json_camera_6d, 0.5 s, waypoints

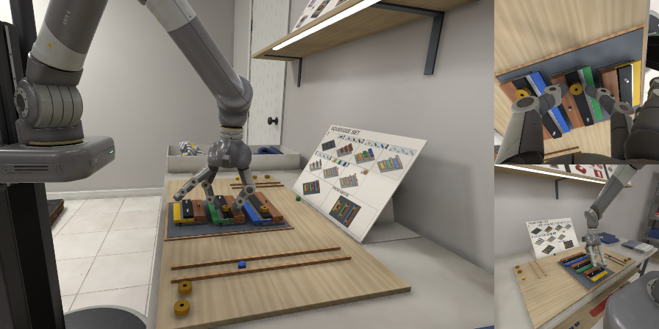R -56 103 720, -9 97 24, -99 -10 7, 31, tips 0 -28 177, 30 125 157, 0 25 178, -30 125 157. Base. Camera 341, 4 -97 -23
{"arm": {"position": [-0.056, 0.103, 0.720], "rotation": [-0.089, 0.227, -0.970, -0.992, -0.105, 0.067], "gripper": 0.031, "thumb": [0.000, -0.028, 0.177], "index": [0.030, 0.125, 0.157], "middle": [0.000, 0.025, 0.178], "ring": [-0.030, 0.125, 0.157]}, "base": [0.000, 0.000, 0.000]}

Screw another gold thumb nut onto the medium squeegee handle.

{"arm": {"position": [-0.056, 0.102, 0.721], "rotation": [-0.083, 0.228, -0.970, -0.993, -0.104, 0.061], "gripper": 0.019, "thumb": [0.000, -0.021, 0.177], "index": [0.030, 0.124, 0.157], "middle": [0.000, 0.019, 0.178], "ring": [-0.030, 0.124, 0.157]}, "base": [0.000, 0.000, 0.000]}
